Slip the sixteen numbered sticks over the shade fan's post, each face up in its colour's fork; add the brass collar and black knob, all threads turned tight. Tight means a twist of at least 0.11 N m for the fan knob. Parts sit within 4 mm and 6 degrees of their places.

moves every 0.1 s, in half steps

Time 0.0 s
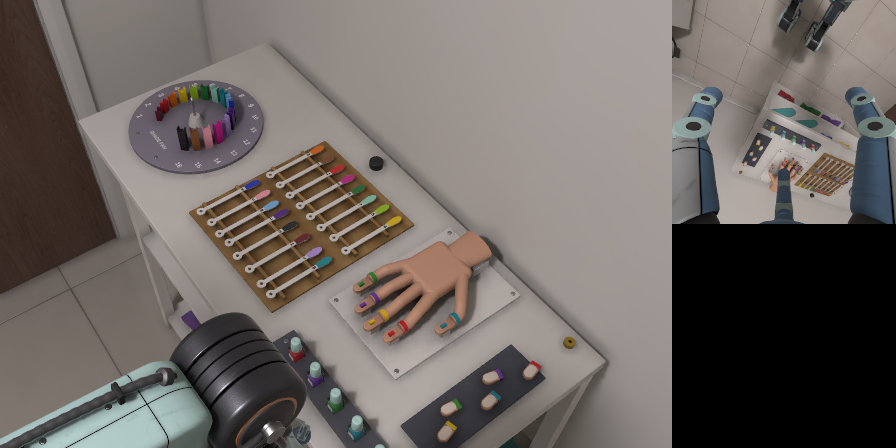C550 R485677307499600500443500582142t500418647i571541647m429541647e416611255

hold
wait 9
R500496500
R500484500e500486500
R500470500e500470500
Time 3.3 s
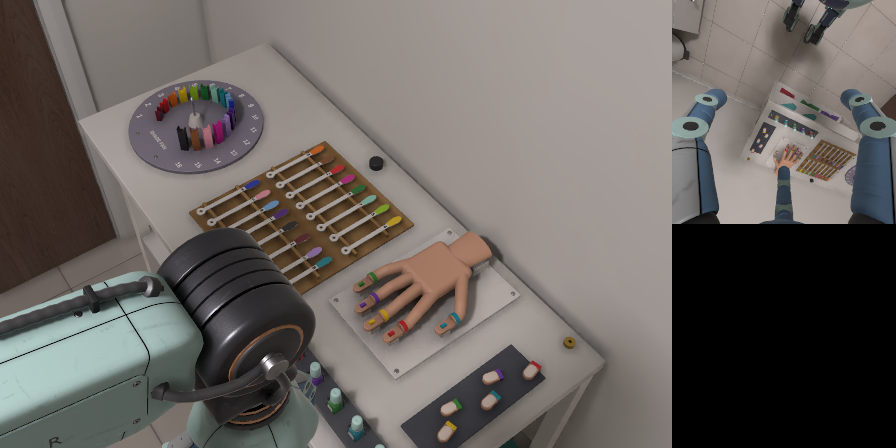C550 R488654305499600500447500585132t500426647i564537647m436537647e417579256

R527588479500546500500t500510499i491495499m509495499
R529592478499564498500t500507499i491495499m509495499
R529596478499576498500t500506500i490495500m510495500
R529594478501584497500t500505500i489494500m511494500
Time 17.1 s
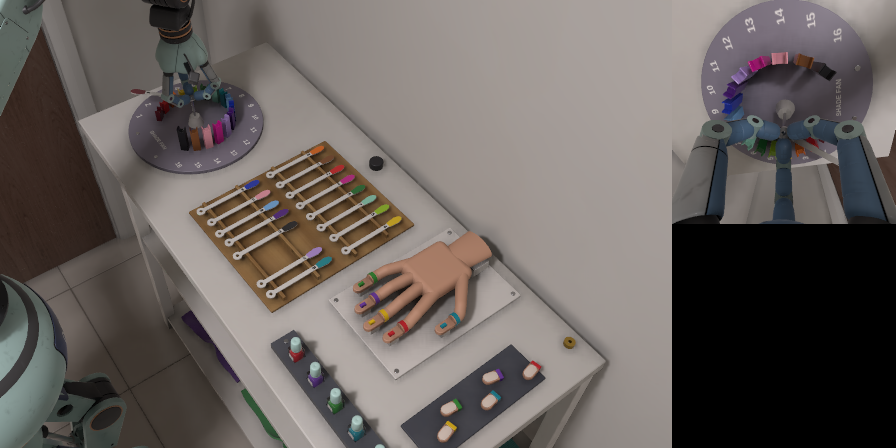C550 R433738524503600499401503512010t500486632i511506633m489506633e407621460

R500512500
R500512500
R500512500
R500512500
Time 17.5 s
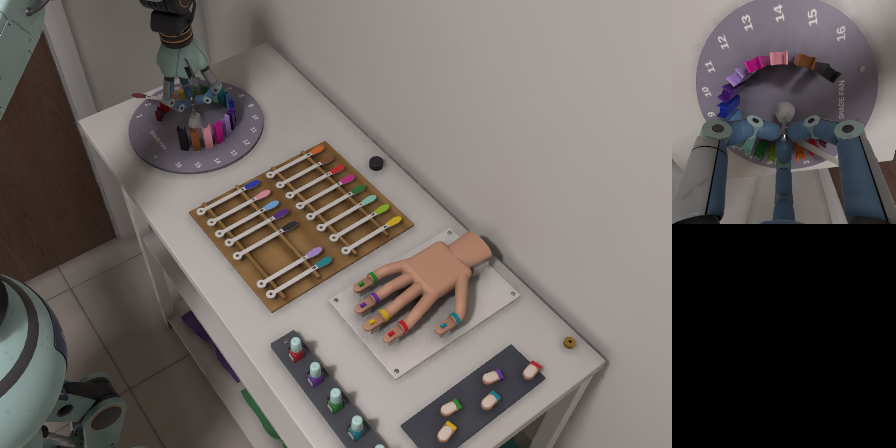C550 R433741524503600499401503512010t500486632i511506633m489506633e408622461

R500512500
R500512500
R500512500
R500512500
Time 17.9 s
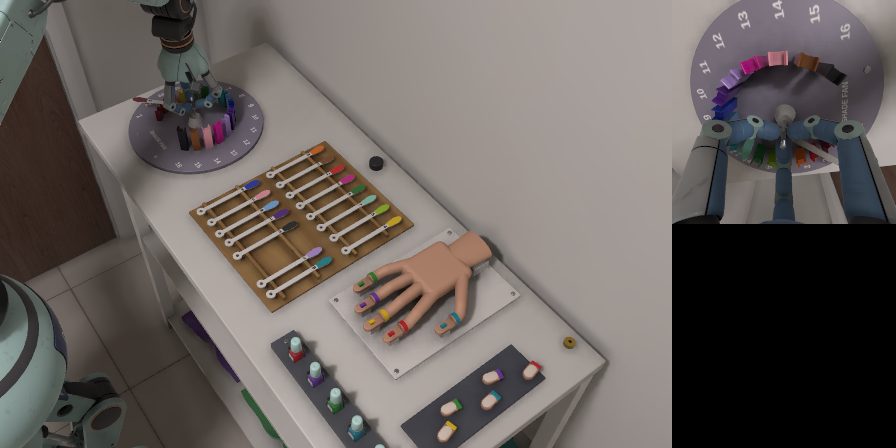C550 R433743524503600499401503512010t500486632i511506633m489506633e408624462

R500512500
R500512500
R500510500
R500510500
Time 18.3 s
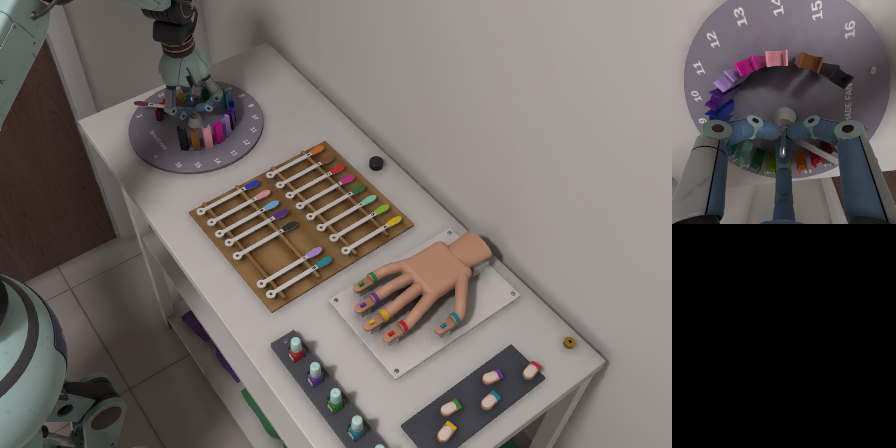C550 R433746524503600499401503512010t500486632i511506633m489506633e408625463

hold
hold
hold
R500506500
R501510502503498501500
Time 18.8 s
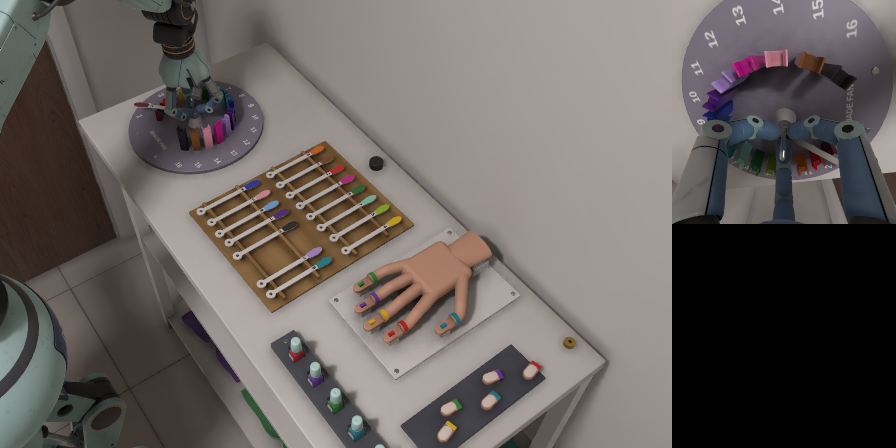C550 R433747524503600499401503512010t500486632i511506633m489506633e409626463

R503512501
R502512499
R500508500i495499497m503499499
Rt500501499i496499497
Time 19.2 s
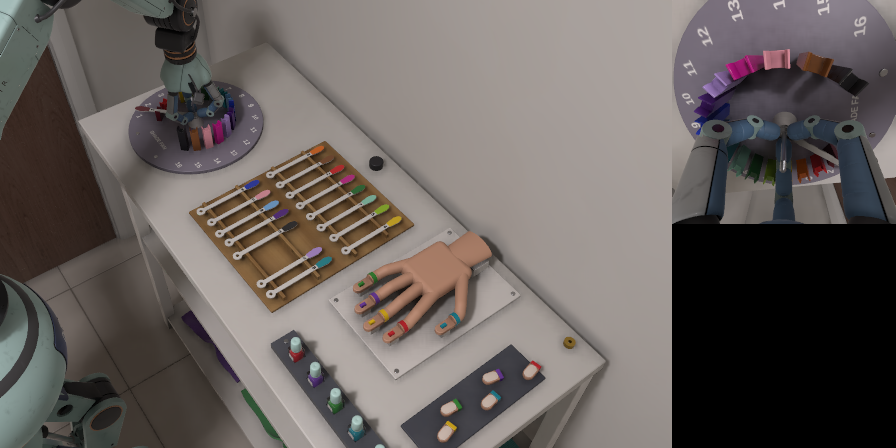C550 R434749524502600500401502511010t500486632i511506633m489506633e409627464

hold
hold
Ri498499499m501499499
R500498500t500501500i500500501m500501500
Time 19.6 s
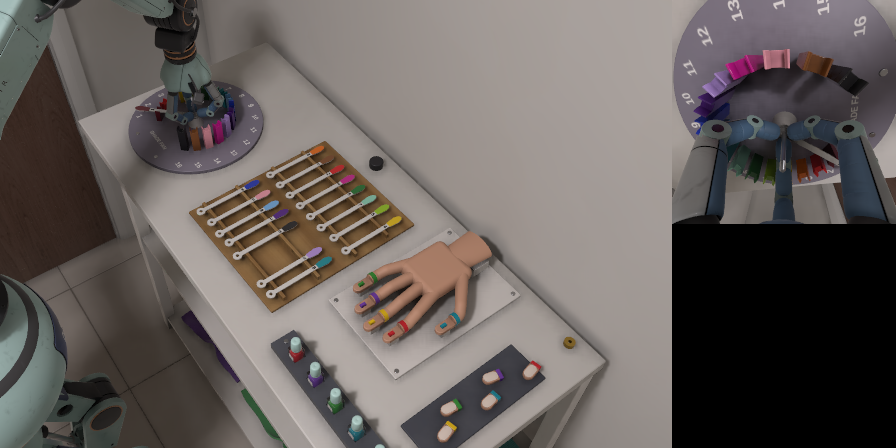C550 R434749524502600500401502511010t500486632i511506633m489506633e409627464

R500496500t500498500i502501500m498501500
R500492500t500496500i504502500m496502500
R500476500m496502500
R503456497500502500500m497502500
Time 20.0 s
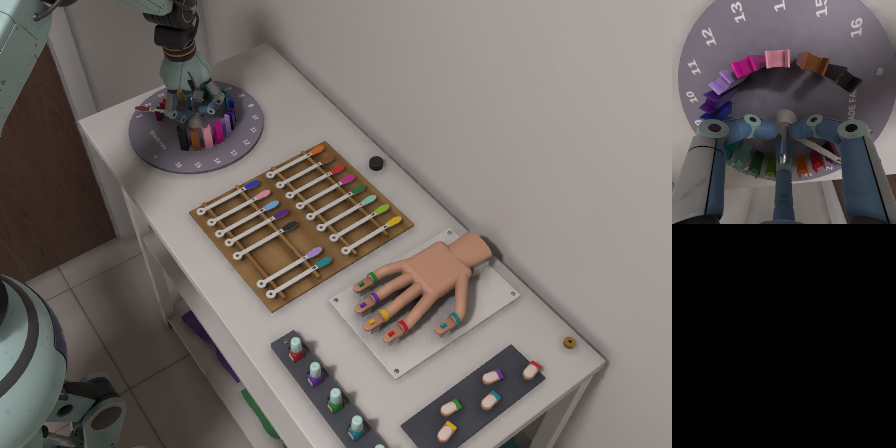C550 R434746524503600500401502511016t500483632i514508633m486508633e409625463

R515432482501516502500
R529422467501536502500
R548446449501558502500
R558486439501572502500
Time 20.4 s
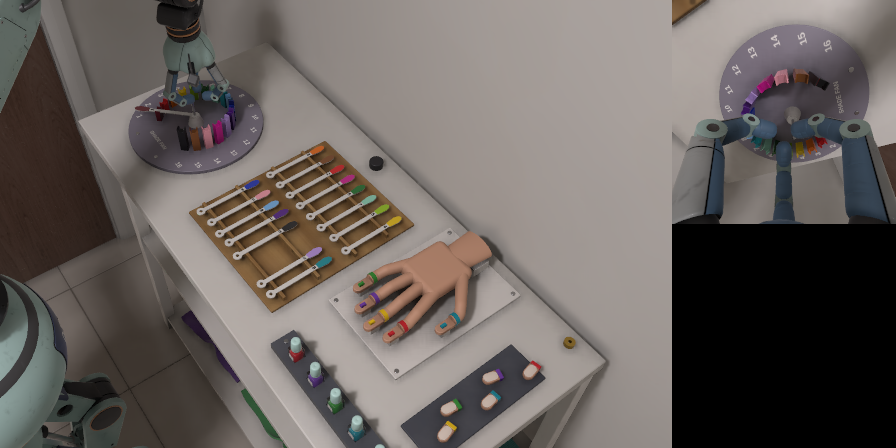C550 R440733517502600501407502536019t500483632i515508633m485509633e410616455

R562504438501582502500
R557506442501582502500
R553506443501582502500
R552506447500584500500
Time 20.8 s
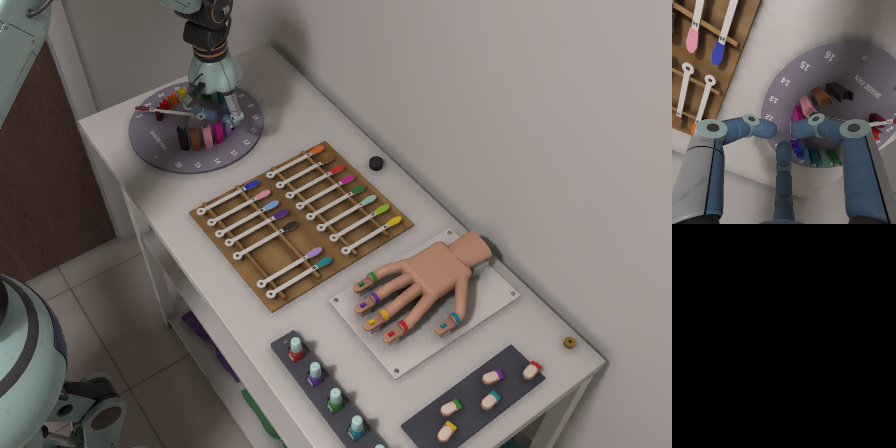C550 R452734504501600501444500583019t500483632i515508633m485509633e416614449

R548506449500582500500
R548506449501582502500
R552506445501582502500
R554508445500582500500
